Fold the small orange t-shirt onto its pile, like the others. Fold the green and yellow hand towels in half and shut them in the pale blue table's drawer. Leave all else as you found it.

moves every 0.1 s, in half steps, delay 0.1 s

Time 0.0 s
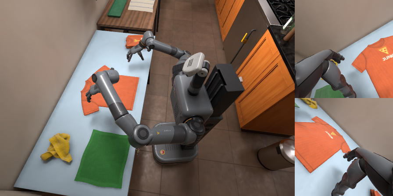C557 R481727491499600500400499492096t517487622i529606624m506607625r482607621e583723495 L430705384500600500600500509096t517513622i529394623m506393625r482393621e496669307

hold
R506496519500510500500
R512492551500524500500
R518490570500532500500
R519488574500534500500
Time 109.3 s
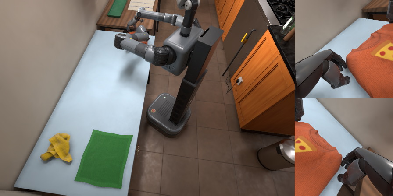C557 R464747615500600500401500487026t517525624i525568624m506568624r485569621e570696585 L467747554500600500600500494026t517475623i525432625m506432625r485431621e461670471

R502502488 L501500513
R501502487 L501500513
R501500487 L501500513
R502500488 L500500511
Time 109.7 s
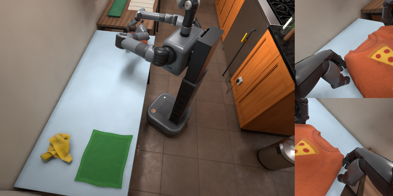C557 R465748613500600500401500487026t517525624i525568624m506568624r485569621e571697585 L467747557500600500600500495026t517475623i525432625m506432625r485431621e462670473

R504502488 L500502511
R503502486 L501502513
R501502487 L503502512
R501500487 L500500511
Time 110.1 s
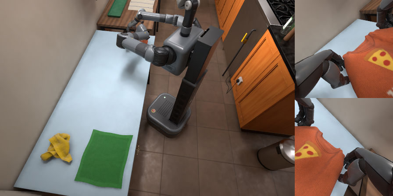C557 R465748610500600500401500487026t517525624i525568624m506568624r485569621e573698585 L467748559500600500600500495026t517475623i525432625m506432625r485431621e463671475

R501500487 L500500511
R502500488 L500500511
Ri500500501 L501500508
hold
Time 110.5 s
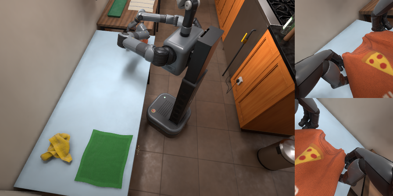C557 R465748608500600500401500487026t517525624i525568625m506568624r486569621e574698585 L467748561500600500600500495026t517475623i525432625m506432625r485431621e465672477

Li500499500
hold
hold
R500500506 L499500492
R501500513i500501499 L500500485e493490494
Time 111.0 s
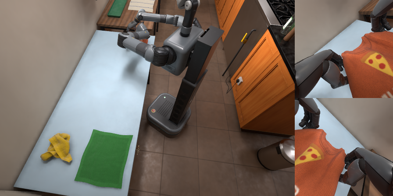C557 R466748609500600500401500487026t517525624i525568625m506568624r485569621e574698585 L467748560500600500600500495027t517475623i525432625m506432625r485431621e464672476

R500498515e494492502 L501500482
R498498516e494490500 L502498484
R498496516 L500498485
R499500513i500499500 L500500483
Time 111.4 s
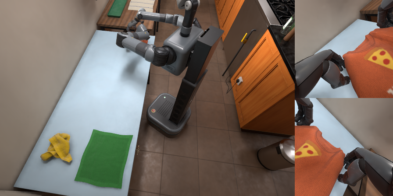C557 R465748612500600500401500487027t517525624i526569624m506568624r485569621e572697585 L467748557500600500600500494027t517475623i525432625m506432625r485431621e463670474

R500498517 L500498485
R500500515 L502498484
R500498515 L502500484
R499494513 L502496484
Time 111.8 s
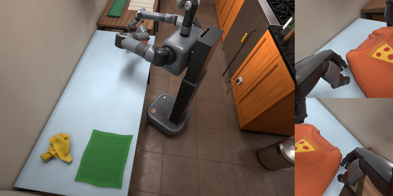C557 R465748616500600500401500487026t517525624i525568624m506568624r486569621e571696585 L468748553500600500600500494027t517475623i525431625m506432625r485431621e461669471

R502480510 L502480488
R505466507 L504464494
R507456506 L507456497
R508454503 L507456495
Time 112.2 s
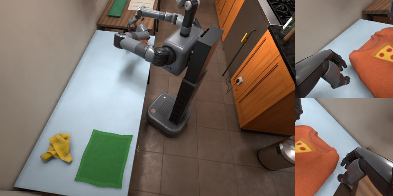C557 R466742617500600500401500487026t517525624i525568624m506568624r486569621e571694586 L468741552500600500600500495027t517475623i525431625m506432625r485431621e460666469

R506454504 L507456497
R505456502 L507458495
R506456504 L505456496
R510458504t500497500i500503500m500503500r500503500 L506456498t500503500i500497500m500497500r500497500
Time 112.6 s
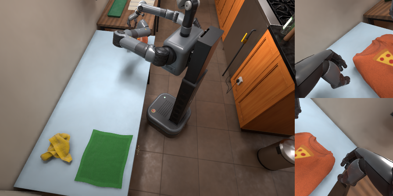C557 R467732618500600500401500487026t517525624i525568624m506568624r486569621e573690588 L470731551500600500600500495027t517475623i525431625m506432625r485431621e459662468

R524458495500496500500i500504500 L503456503500510500500e499472492
R540458486500492500500i500503500 L501458508500522500500
R547460483500490500500t500495500i500505500m500505500r500505500 L502458510500526500500t500505500i500495500m500495500r500495500
R547460483500490500500t500498500i500502500m500502500r500502500 L499460509500526500500t500503500i500498500m500497500r500498500
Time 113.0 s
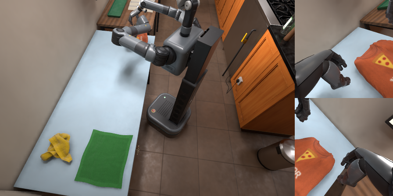C557 R475723616500600500402500482033t517522624i526572624m506572624r485572621e580687590 L470722552500600500598500482034t516478623i526428625m506428625r485428621e458656465

R547458483500490500500t500493500i501507500m500507500r499507500 L497460510500528500500t500507500i501493500m500493500r499493500
R547460483499490498500t500498500i500502500m500502500r500502499 L497460510500526500500t500502500i500498500m500498500r500498500
R547460483497490499500t500493500i501506500m500506500r499506499e539478506 L499458509500526500500t500507500i501494500m500494500r499494500
R547458483497490499500t500498500i500501500m500501500r500501500e543472504 L499458509500526500500t500502500i500499500m500499500r500499500
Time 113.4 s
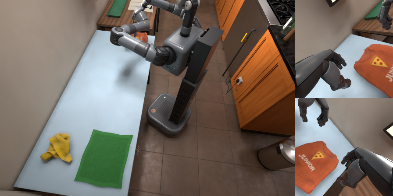C557 R485714612500600500403500475043t517517624i526577624m506577625r485577621e590684591 L470713555500600500593500462044t516483623i526423625m506423625r485423621e457652461

R547458483500490500500t500493500i501506500m500506500r499506500e542476502 L500458511500526500500t500507500i501493500m500493500r499493500
R543462483500490500500t500492500i501508500m500508500r499508500 L497462510500524500500t500507500i501493500m500493500r499493500
R526478489m500507500 L498478505500516500500
R507492497r500504500 L499492503
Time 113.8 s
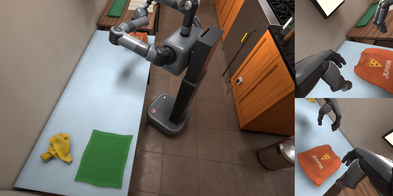C557 R494706609499600500405499469061t517508624i527586624m506586625r484586621e598680591 L470706556500600500585500447060t516491623i527415625m506415625r484414621e457650458

Ri500501500
hold
hold
R502500499 B500500503
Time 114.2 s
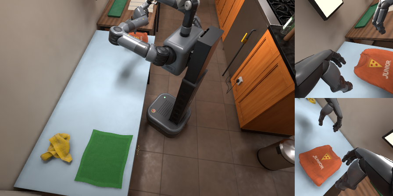C557 R494706609500600500405500469062t517507624i527586624m506586625r484586621e598680591 L470706557500600500585500447061t516492623i527414625m506414625r484414621e457650458

B500500509
B500500517
B500500524
R497500497 L498500496 B500500529
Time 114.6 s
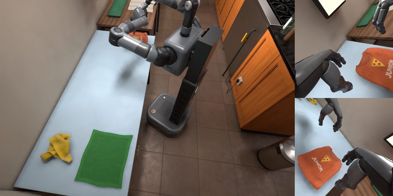C557 R488706606499600500406499465062t517507624i527586624m506586625r484586621e593680592 L466706552500600500587500451061t516492623i527414625m506414625r484414621e457650453

L498500496 B500500534
B500500540
B500500546
R497498499 L499500498 B500500551
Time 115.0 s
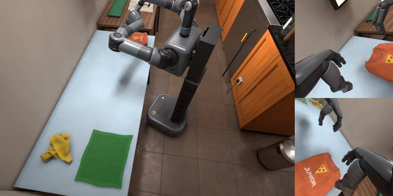C557 R471706594500600500411500454062t517507624i527586624m506586625r484586621e577680594 L456706538500600500592500461061t516492623i527414625m506414625r484414621e459650439

B500500555
B500500560
B500500564
L499498498 B500500569
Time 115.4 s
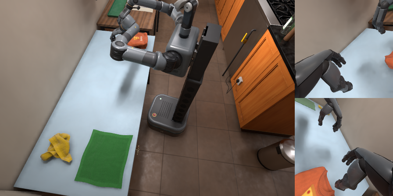C557 R449706573500600500421500439062t517507624i527586624m506586625r484586621e553680592 L444706516500600500598500479061t516492623i527414625m506414625r484414621e465650418

R499500498 B500500572
R499500498500498500500 B500500576
B500500579
B500500581
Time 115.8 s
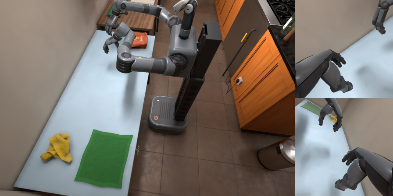C557 R427706542500600500438500422062t517507624i527586624m506586625r484586621e524680584 L435706485500600500600500501061t516492623i527414625m506414625r484414621e478650395

L502500499 B500500583
B500500584
B500500586
B500500586
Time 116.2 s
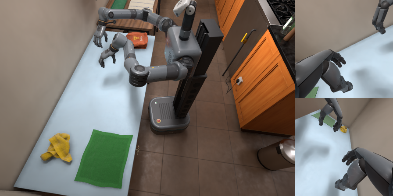C557 R412706503500600500459500409062t517507624i527586624m506586625r484586621e495680567 L434706449500600500596500526061t516492623i527414625m506414625r484414621e498650373

B500500585
B500500584
B500500583
B500500582
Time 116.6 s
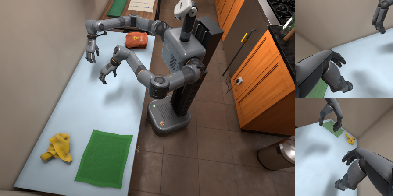C557 R407706460500600500484500401062t517507624i527586624m506586625r484586621e471680544 L442706414500600500587500550061t516492623i527414625m506414625r484414621e524650357

B500500580
B500500578
B500500573
B500500570
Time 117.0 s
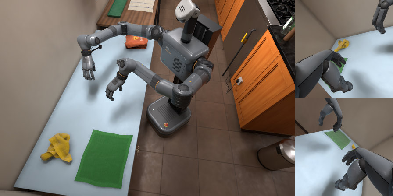C557 R412706421500600500507500400062t517507624i527586624m506586625r484586621e455680518 L457706385500600500573500569061t516492623i527414625m506414625r484414621e550650348

B500500566
B500500562
B500500558
R501500502 B500500553
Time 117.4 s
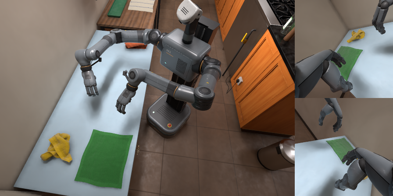C557 R423706391500600500526500404062t517507624i527586624m506586625r484586621e447680494 L474706364500600500558500582061t516492623i527414625m506414625r484414621e572650345

B500500547
B500500541
R499498503 L499500503 B500500536
B500500530
